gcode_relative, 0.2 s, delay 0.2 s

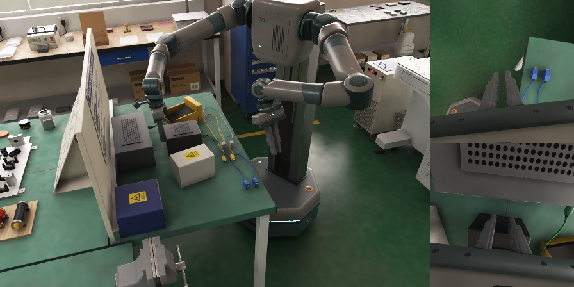R 725 -153 74, -3 2 -100, -51 -86 -1, 28. L 525 343 131, 8 38 -92, 98 -20 0, 14. Base. Camera 1464 985 968, -56 -59 -58, -71 71 -4

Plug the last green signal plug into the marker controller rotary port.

T2 G91 G1 X0.3 Y-0.1 Z-0.2
